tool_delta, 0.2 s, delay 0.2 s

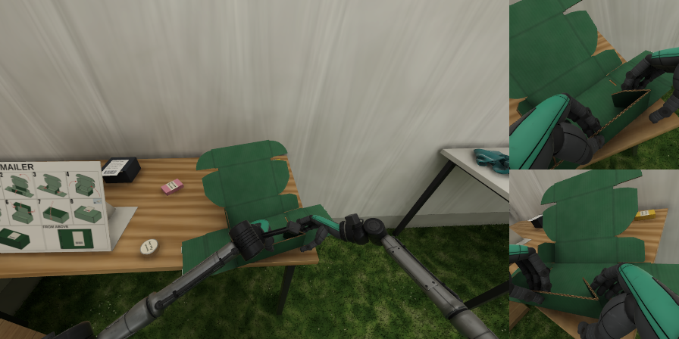R 146 570 349, -74 63 -25, -30 4 95, 51, tips 15 14 125, 21 80 125, 4 80 125, -13 81 121, -27 82 109. L 50 556 317, 31 95 -6, 8 -8 -99, 0, tips 17 -39 123, 22 -52 124, 6 -49 124, -12 -45 120, -27 -50 109. Base. Head -2 36. Camera 1398, 0 62 78, 100 0 0

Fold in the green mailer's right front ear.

R487503479500496500499t500500499i499498500m500500500r500500500l500500500 L496501511499499499500t503467482i498517491m500508496r501503499l500500500 B500500500
